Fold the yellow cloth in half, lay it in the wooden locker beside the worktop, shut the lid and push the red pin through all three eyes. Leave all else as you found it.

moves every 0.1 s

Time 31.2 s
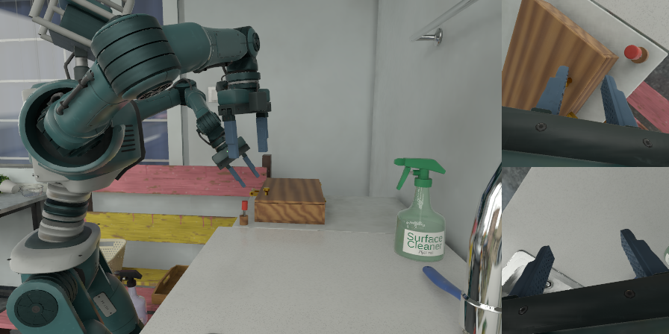C508 R500518428508600501566494575080e467481361 L501550508560580491421556476040e442478577

L493502490480472492500
L494502491480473492500e512521494
L494502490480473491500e514519492
L493502490480473492500
L492503491480473492500
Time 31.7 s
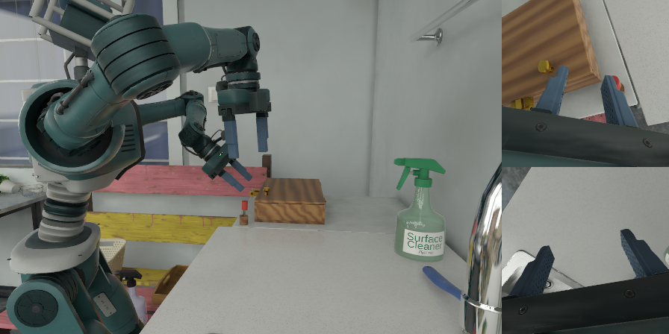C508 R500518428508600501566494575080e467480361 L497551502573568498456546423040e448490574

L492503492480472492500
L492503492480473492500
L492503492481473492500e517524476
L492504492481473492500e518512470
L493506492482475492500e516500468
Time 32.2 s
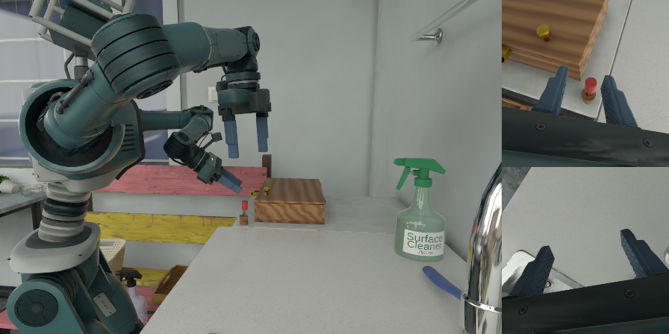C508 R501518429508600501566494575080e467480361 L493552498579560513502519402040e458502562

L495514495487481494500e513496473
L497520497492488497500e509502480
L499519499496495498500e505500489
L500515500e502501494
Re498499500 L501507500500500500500e502499497
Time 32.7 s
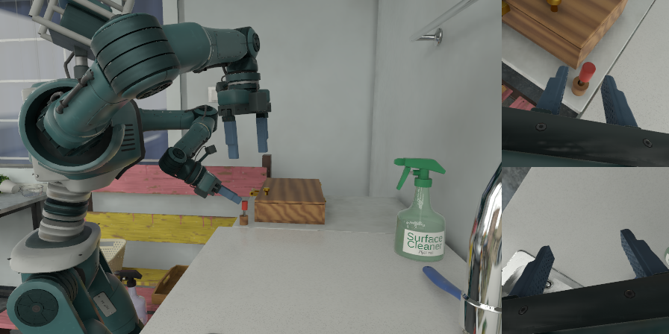C508 R500518428508600501566494575080e467481361 L491561496579557523527500404040e462502553

L500502500
hold
hold
L503503500499500502500e499498500
Re500501500 L506507501499500503500e500493500
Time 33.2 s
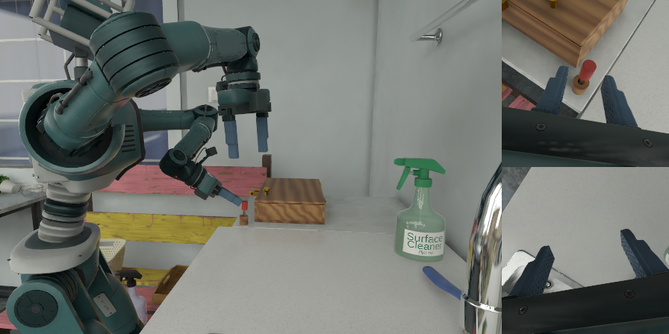C508 R500518428508600501566494575080e466480361 L492562496578558523528500404040e462502552

L510508502499500503500e500489498
L512509502499500503500
L510508502
L507504502
hold
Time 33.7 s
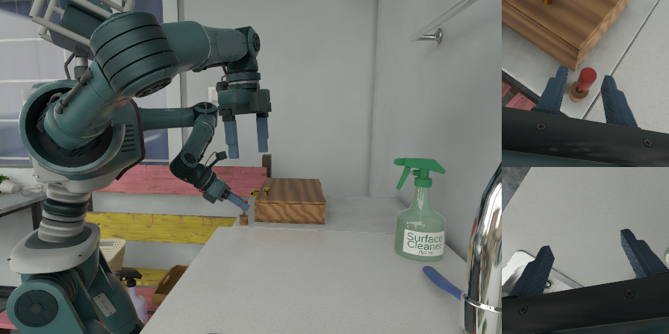C508 R501518428508600501566494575080e466480361 L497566497576561522528500404040e462499553

hold
L500500500500500500460
hold
hold
hold
